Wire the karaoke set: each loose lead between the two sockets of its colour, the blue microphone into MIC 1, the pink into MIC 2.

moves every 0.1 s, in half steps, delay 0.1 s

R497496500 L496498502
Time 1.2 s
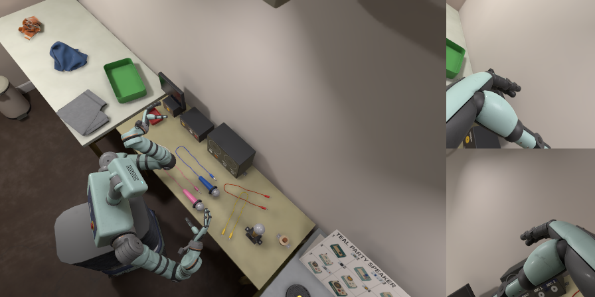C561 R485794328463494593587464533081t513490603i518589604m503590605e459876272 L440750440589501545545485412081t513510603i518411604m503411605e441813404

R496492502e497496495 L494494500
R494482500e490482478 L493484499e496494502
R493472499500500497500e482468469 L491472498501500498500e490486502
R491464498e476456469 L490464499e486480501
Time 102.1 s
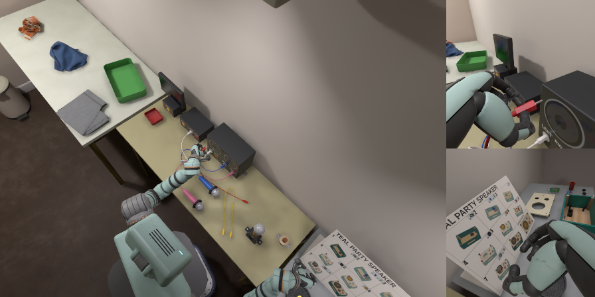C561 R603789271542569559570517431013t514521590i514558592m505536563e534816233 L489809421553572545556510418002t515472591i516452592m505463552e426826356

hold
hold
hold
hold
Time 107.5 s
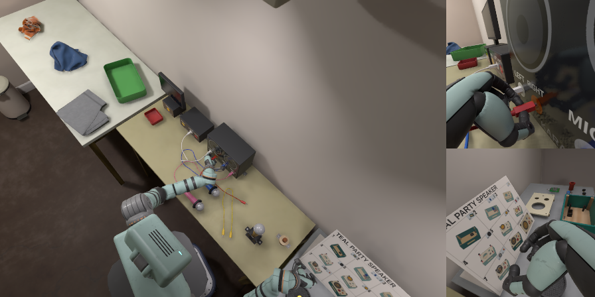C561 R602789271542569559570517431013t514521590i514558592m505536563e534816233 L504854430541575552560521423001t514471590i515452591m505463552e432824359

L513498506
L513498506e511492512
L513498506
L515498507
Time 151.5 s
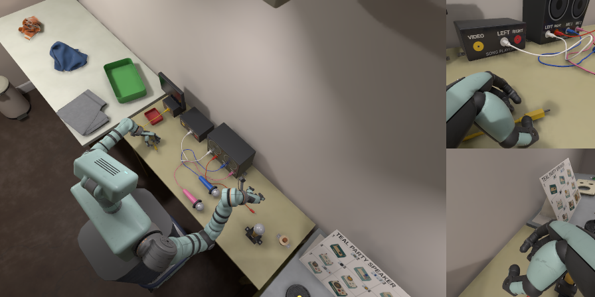C561 R554789355528569567583517447013t514521590i514558592m505536563e496816304 L412858451532571438414495450013t514479591i514442592m505464562e341816406

L505518488
L501510493
L501504496
hold
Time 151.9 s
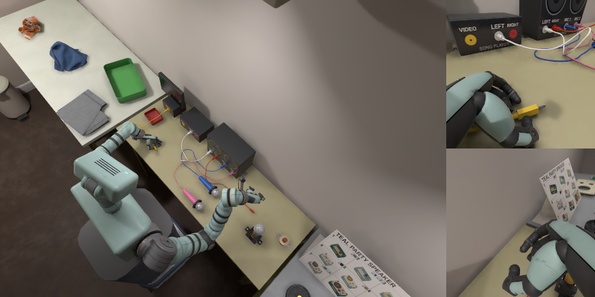C561 R554789355528569567583517447013t514521590i514558592m505536563e496816304 L414862449533571438414496450013t514479591i514442591m505464562e343818403

L498504496
Lt500498500i500502501
Lt500496500i500504501
hold
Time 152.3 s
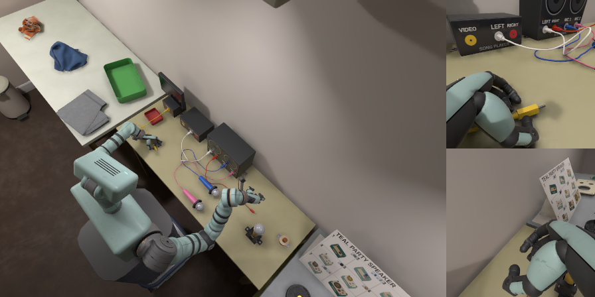C561 R554789355528569567583517447013t514521590i514558592m505536563e496816304 L414863449533571438414496450012t514478591i515443591m505464562e344819403

Lt500501500i500504501
Li500504501
Li500504501
Li500504501
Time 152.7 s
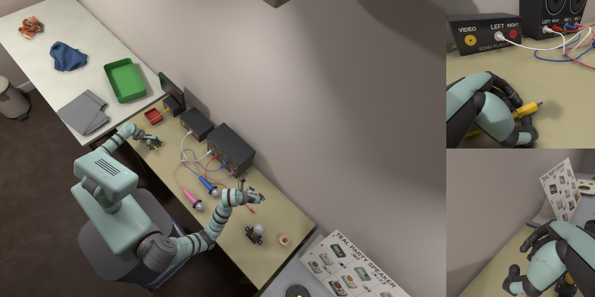C561 R554789355528569567583517447013t514521590i514558592m505536563e496816304 L414863449533571438414496450010t514478591i515447591m505464562e344819403

Li500504501
Li500504501
Li500504501
Li500504501
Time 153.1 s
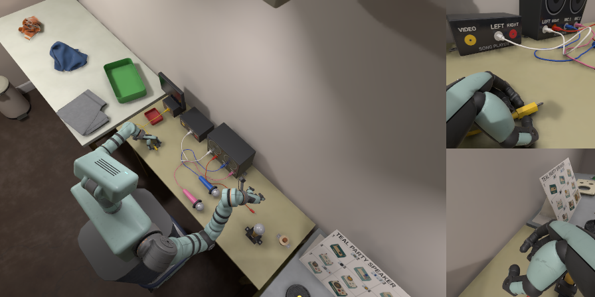C561 R554789355528569567583517447013t514521590i514558592m505536563e496816304 L414863449533571438414496450008t514478591i516452591m505464562e344819403

Li500504501
Li500504500
Lt500497499i500501499
Lt500493498i500503498m500500498
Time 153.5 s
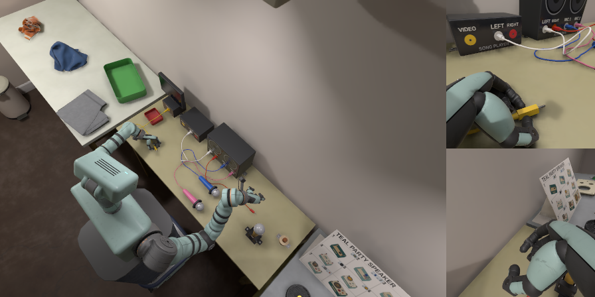C561 R554789355528569567583517447013t514521590i514558592m505536563e496816304 L414863449533571438414496450007t515479591i516455591m505464562e344819403

Lt500490496i501506496m500500497
Lt500492497
Lm500500497
hold
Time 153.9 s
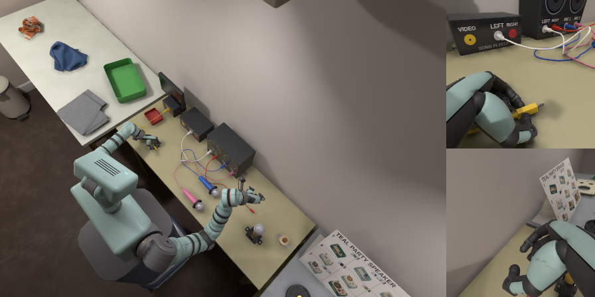C561 R554789355528569567583517448013t514521590i514558592m505536563e496816304 L414863448532571438414496450004t515475591i516454591m505463560e344819403

Lm500500497
hold
L498502499
L504502501m500500498
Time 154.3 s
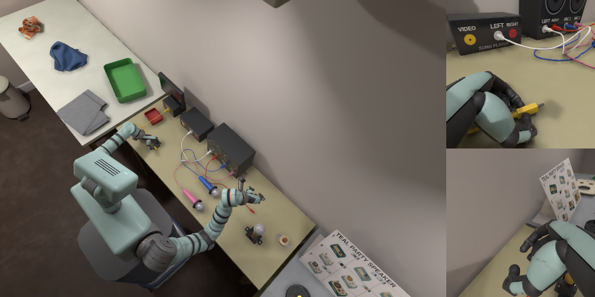C561 R554789355528569567583517448013t514521590i514558592m505536563e496816304 L414863448532571438414496450003t515475591i516454591m505463557e344819403

L507504504
L506502502
Lm500500498
hold
